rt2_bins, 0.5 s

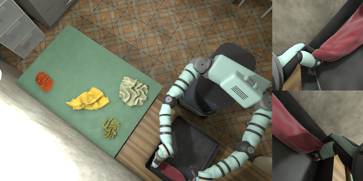R 829 -127 6, 0 0 -100, 100 -2 0, 0, tips 13 33 104, 14 46 105, 3 43 105. L 834 103 7, 0 0 -100, -100 2 0, 0, tips 16 -36 103, 19 -47 106, 5 -40 103. Base. Camera 755 -311 1245, -20 -15 -97, -55 83 -1

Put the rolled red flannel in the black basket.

0 128 128 128 128 128 128 255 128 126 129 128 128 128 128 129 129 126 128 128 128 128 128 255 128 130 129 128 127 129 128 127 128 128 128 128
